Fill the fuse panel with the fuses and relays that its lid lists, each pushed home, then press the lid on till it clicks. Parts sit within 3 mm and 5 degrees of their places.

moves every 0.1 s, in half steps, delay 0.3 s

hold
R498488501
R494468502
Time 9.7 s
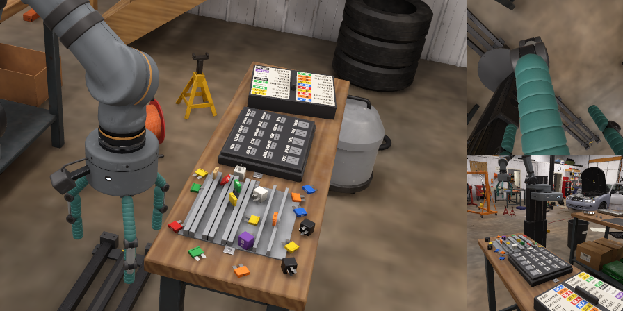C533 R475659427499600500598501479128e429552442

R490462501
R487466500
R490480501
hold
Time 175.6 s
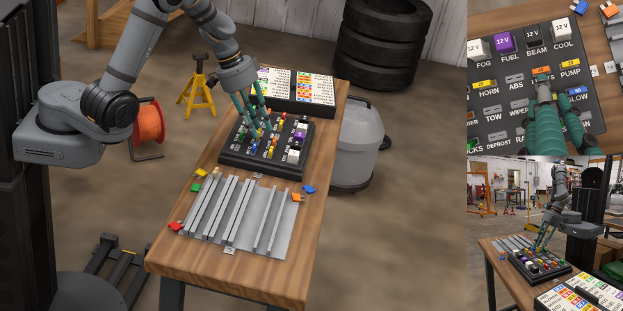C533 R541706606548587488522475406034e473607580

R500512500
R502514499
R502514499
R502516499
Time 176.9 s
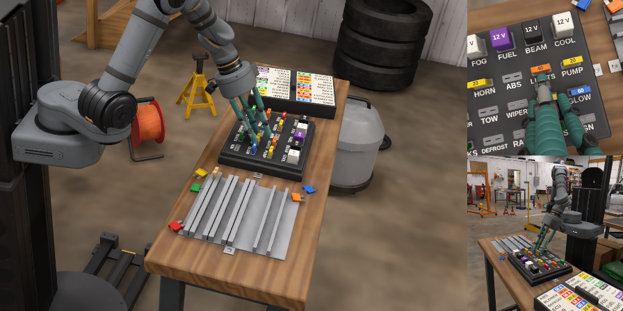C533 R541710606548587488522475406034e475609581

R500498500
R501496502
R501480502
R501462498502504499500
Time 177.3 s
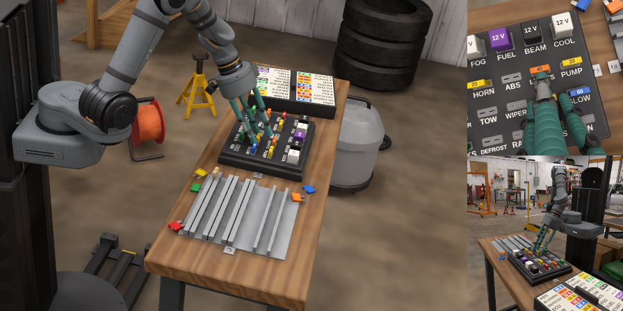C533 R541710605548587488522475406041e474608581

R507452481515526502500
R514454464528550504500
R519472452535566506500
R520492450538574507500
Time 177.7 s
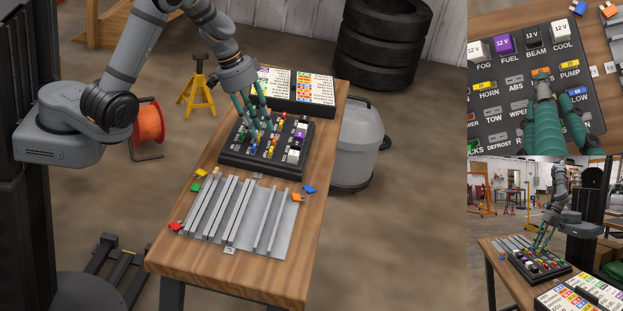C533 R541705605548587489519477404041e473607579

R522506449538578507500
R522512449535580506500
R522514449533580507500e526516475
R522516449530580508500e528520475
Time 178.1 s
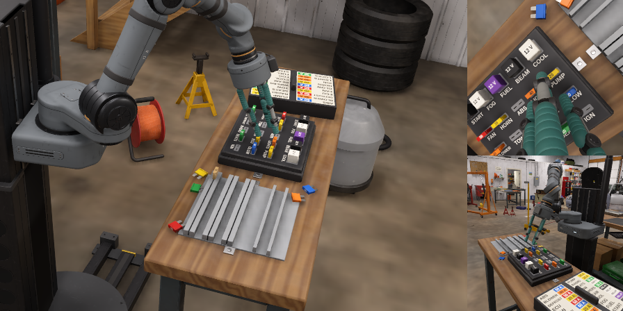C533 R545700595538592491469503405041e474605572

R520516448528580508500
R520514448526580509500
R522514449524582510500
R522514449520582511500
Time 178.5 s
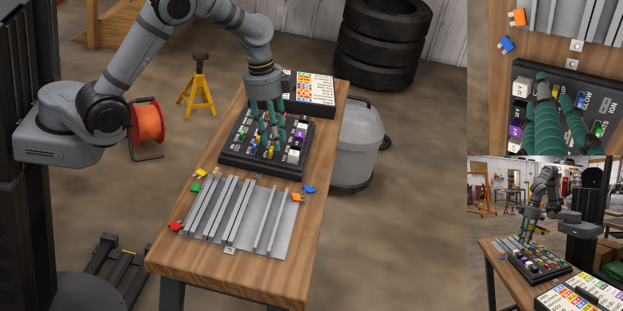C533 R549702585529596493424518437041e480608567

R520516450518582511500
R520516450516584510500
R520518450512584511500
R520522450510582512500
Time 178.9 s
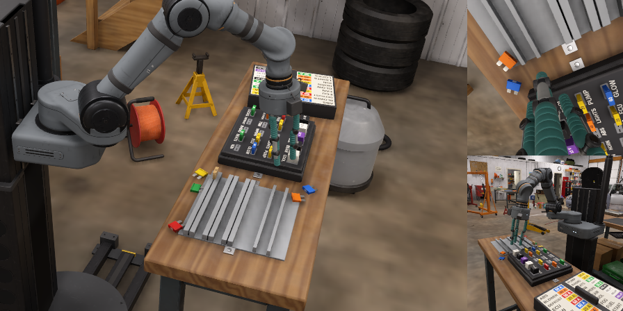C533 R554706573516599496401516505041e488612562

R521530452508580512500
R518536457505572511500
R512534471502546508500
R506528486501522502500
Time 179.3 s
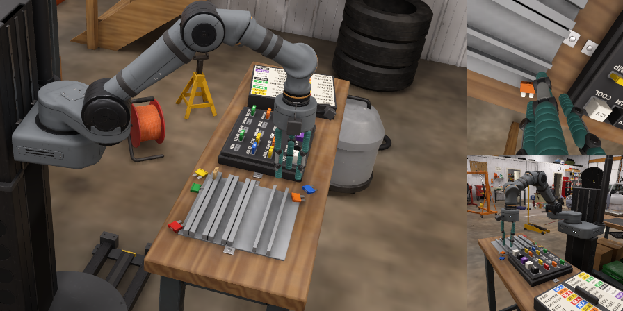C533 R559710562505600499423505564041e498618558

R501514498
hold
R500500500500500500500
hold
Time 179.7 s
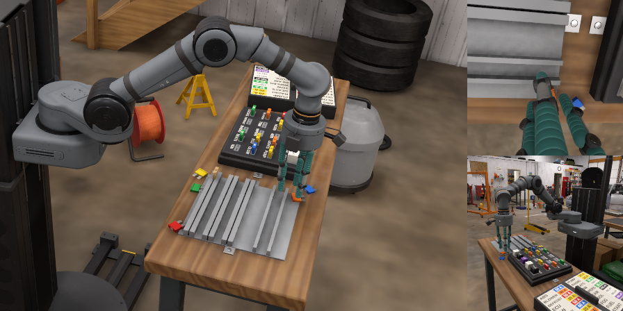C533 R561717557500600501446499584041e505624555

hold
R500512500498496501500
R500524500496494501500
R501526502
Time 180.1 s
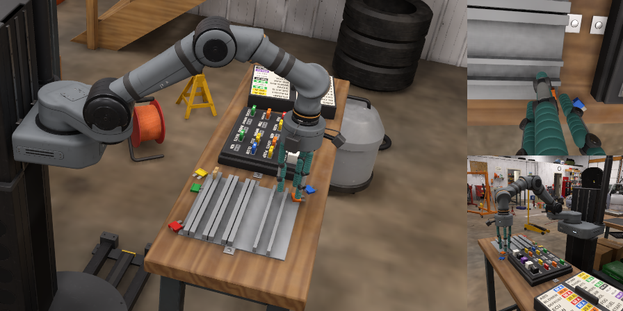C533 R561717557500600500446499584040e505624555

R502520499
R499512498
hold
hold
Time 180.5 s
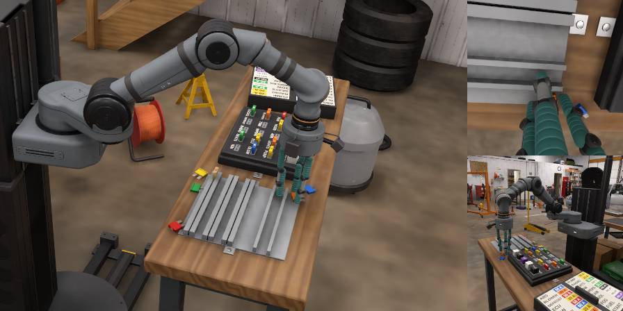C533 R561722557499600499444501583041e506626556

R501498502499500498491
hold
hold
hold
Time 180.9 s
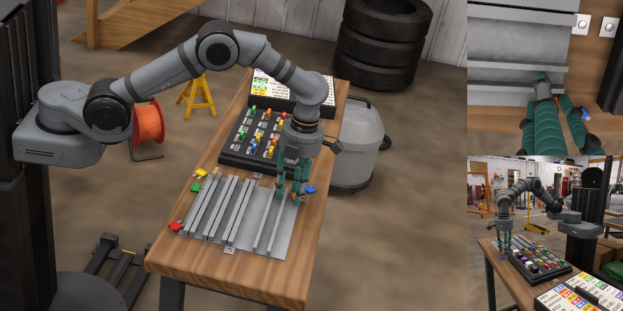C533 R561723557499600499444501583041e507627555

hold
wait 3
R500486500
R496470501498496501500
R481458512491476505500
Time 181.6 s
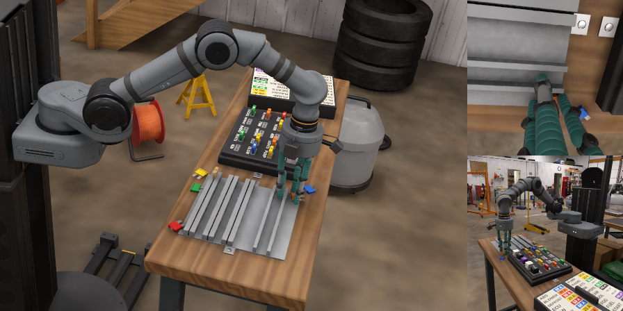C533 R561723557500600499444501583035e506626556

R464458526482454510500e479478535
R453466537477438513500
R447476539474430518500
R444482542474426525500
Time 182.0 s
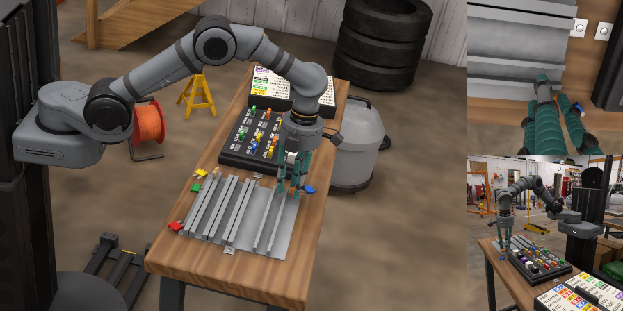C533 R560718557500600497441502581035e504623557

R444484542473426529500
R444486542474428533500
R444490542477430534500
R452500535481440533500
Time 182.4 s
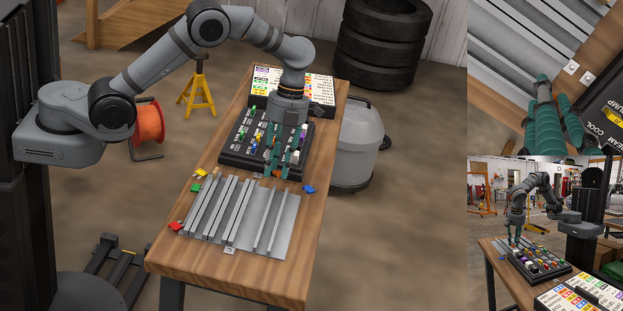C533 R549711566494597477407503538035e499618569

R463510528483454528500
R478518517491476517500
R492522507498492507500
R500514506
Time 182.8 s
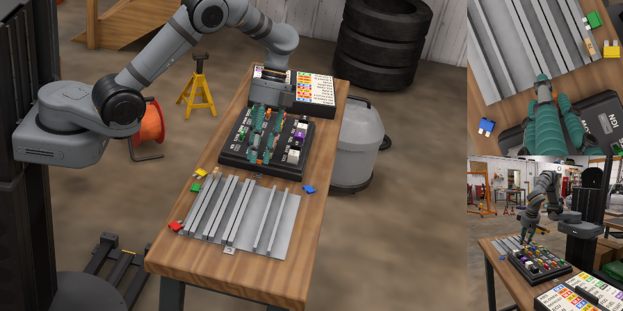C533 R537709574489589456402483488035e497617583

R503504510
R505492515
R503484516
R505482517
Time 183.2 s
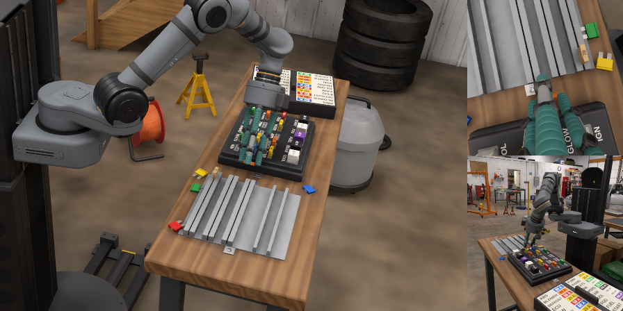C533 R534712577487587452406474479035e499619587

R504486522
R506492525
R506492525
R505478515502496499500
